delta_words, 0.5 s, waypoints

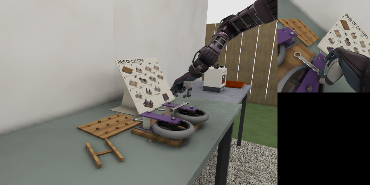R 183 193 809, -3 100 -3, -80 0 60, 13, tips 14 21 91, 15 57 92, 5 36 63, -8 34 56, -18 33 50. Base. Camera 307, 0 21 98, 100 -1 0

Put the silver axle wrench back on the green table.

R left 2 down 38 away 1 tipright 1t501500500i500500500m500500500r500500500l500500500 B500500500
